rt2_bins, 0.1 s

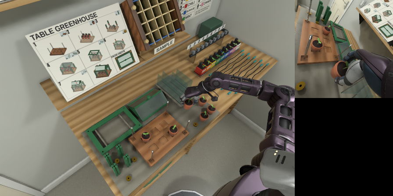R 476 -289 153, 0 -1 -100, 71 71 -1, 43, tips 12 11 104, 20 67 105, 5 66 105, -8 34 49, -18 33 44. Base. Camera 202 249 926, 45 -40 -80, -65 -76 2

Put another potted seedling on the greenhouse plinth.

0 131 146 129 129 128 128 166 128 128 128 128 128 128 128 128 128 128 128 128 128 128 128 128 128 128
